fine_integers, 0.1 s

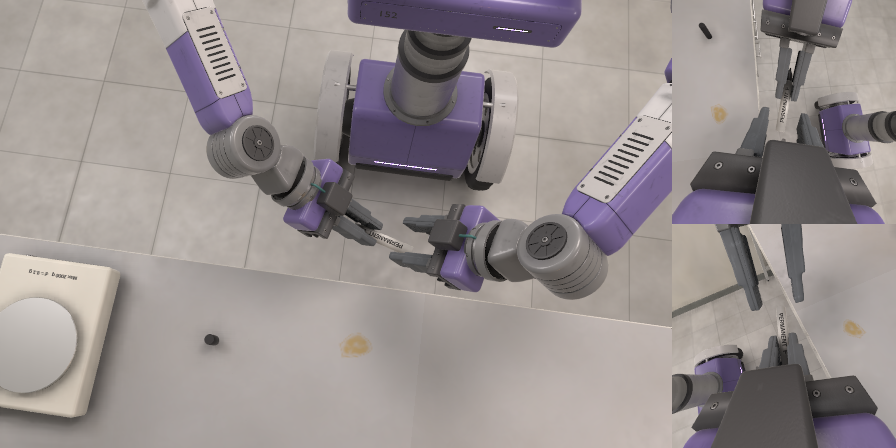R 540 -107 111, 20 74 -64, 97 -26 0, 15. L 557 -51 144, -16 -62 -77, -97 26 0, 42. Camera 732 -129 850, -26 -3 -97, -14 99 0
54044,-10749,11083,-19468,-14960,-9156,1474,55673,-5082,14445,15398,-20093,5666,4185

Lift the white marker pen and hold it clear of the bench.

54077,-10754,11066,-19473,-14954,-9160,2,55582,-5516,13641,15401,-20163,5558,4185
